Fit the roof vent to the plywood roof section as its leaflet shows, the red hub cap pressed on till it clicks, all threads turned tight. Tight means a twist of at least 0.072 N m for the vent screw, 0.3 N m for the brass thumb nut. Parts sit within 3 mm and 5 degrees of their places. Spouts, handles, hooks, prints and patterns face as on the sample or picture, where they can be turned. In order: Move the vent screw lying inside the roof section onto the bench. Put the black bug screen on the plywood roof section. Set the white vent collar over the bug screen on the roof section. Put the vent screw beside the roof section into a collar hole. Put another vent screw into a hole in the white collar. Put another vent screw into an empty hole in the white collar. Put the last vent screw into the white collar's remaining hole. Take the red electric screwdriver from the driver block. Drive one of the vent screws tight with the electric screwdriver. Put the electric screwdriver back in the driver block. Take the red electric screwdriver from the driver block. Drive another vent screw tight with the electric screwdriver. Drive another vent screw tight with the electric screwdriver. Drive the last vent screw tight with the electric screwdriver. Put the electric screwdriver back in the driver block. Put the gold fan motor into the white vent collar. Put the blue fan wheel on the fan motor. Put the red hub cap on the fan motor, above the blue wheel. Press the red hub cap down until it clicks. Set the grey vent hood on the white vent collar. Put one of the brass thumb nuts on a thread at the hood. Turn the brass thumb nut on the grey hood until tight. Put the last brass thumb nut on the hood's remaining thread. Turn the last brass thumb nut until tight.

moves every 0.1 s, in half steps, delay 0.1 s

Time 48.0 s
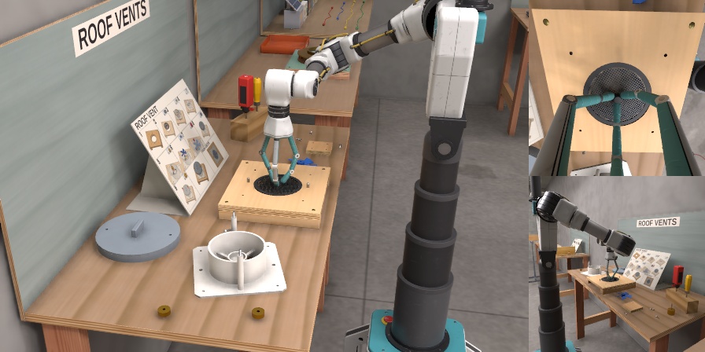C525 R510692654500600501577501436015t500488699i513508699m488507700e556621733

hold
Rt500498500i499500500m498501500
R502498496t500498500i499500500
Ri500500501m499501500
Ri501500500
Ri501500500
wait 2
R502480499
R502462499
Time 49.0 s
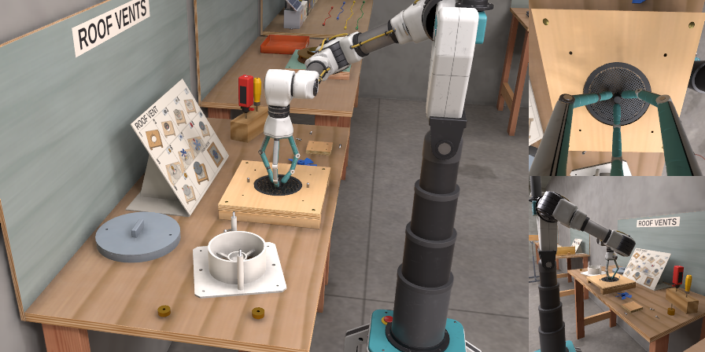C525 R510692654500600501577501436021t500483699i515508699m485509700e556620733

R502440499
R502432499
R502436499499500498500
R500448497
R502468499
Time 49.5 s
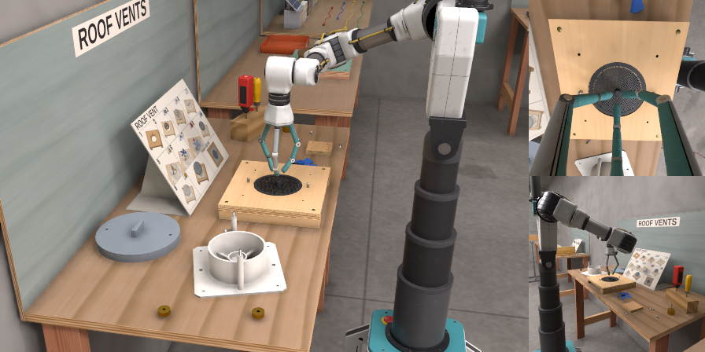C525 R510682654500600500577501436021t500483699i515508699m485509700e554616734

hold
hold
hold
hold
hold
B499506500
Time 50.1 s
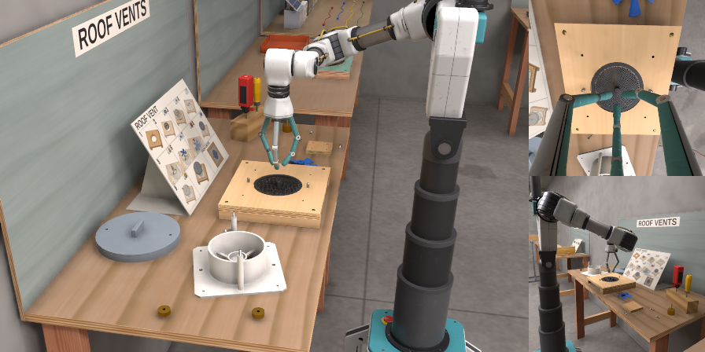C525 R510678655500600500577500436021t500483699i515508699m485509700e554615734

B496516500
B493527500
B490537500
R501498484 B488547500
B487554501
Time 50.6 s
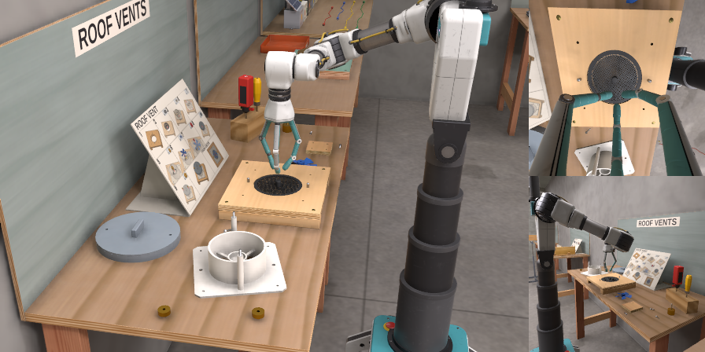C525 R511678645500600499577499436021t500483699i515508699m485509700e553615723

B486559501
B484562500
B483563500
B484563500
B485561501
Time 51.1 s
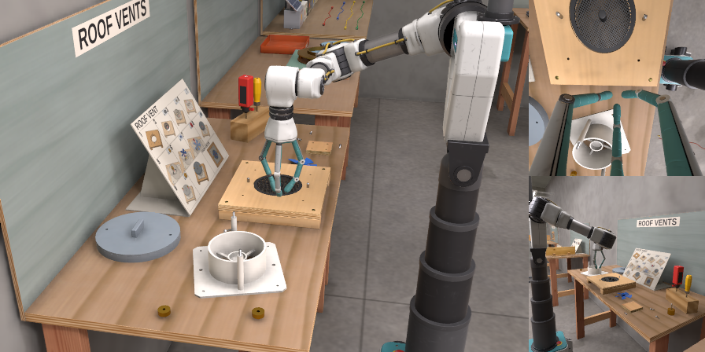C525 R511678606500600500577500436021t500483699i515508699m485509700e554615682

B485557501
B487551500
B489544500
R501498504498500501500 B491535500
R501498504 B493524500
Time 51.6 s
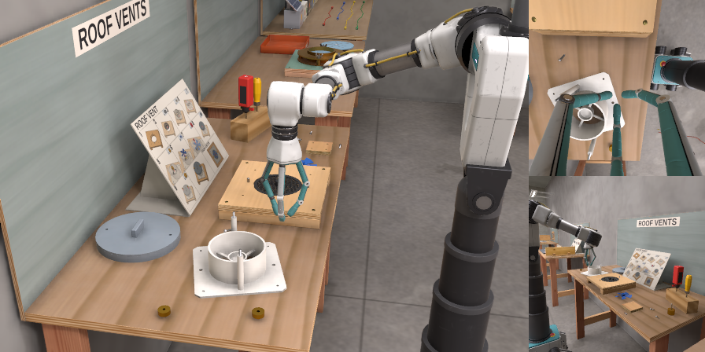C525 R512678577500600500577500436021t500483699i515508699m485509700e556615657

B497513500
hold
hold
hold
hold
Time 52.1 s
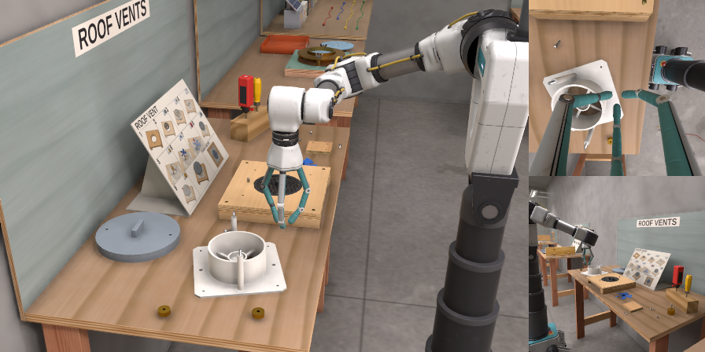C525 R512678573500600500577500436021t500483699i515508699m485509700e556615654

hold
hold
hold
hold
hold
